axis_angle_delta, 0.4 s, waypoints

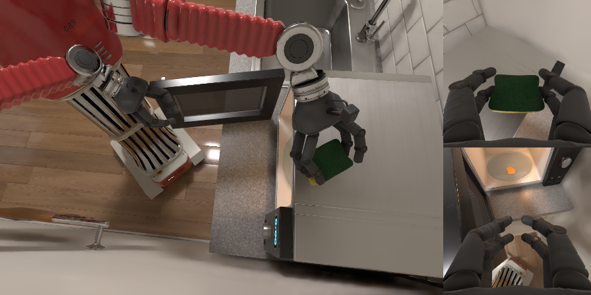R 444 119 252, 58 41 -70, 58 -82 0, 14, tips 18 -15 146, 18 15 146, -18 15 147, -18 -14 146. L 818 293 385, 76 -15 -63, -19 -98 0, 71, tips 18 44 147, 18 -44 147, -18 -45 146, -18 44 147. Camera 792 59 867, -28 17 -94, 63 77 -4

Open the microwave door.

right position: -5.2 2.3 0.0; rotation: 0.48 -0.71 0.51 5.5; gripper: 1.4; thumb: 0.0 0.0 0.0; index: 0.0 0.1 0.0; middle: 0.0 0.1 0.0; ring: 0.0 -0.1 0.0
left position: 0.1 0.0 0.0; gripper: 7.2; thumb: 0.0 0.0 0.0; index: 0.0 0.0 0.0; middle: 0.0 0.6 -0.1; ring: 0.0 -0.6 0.0
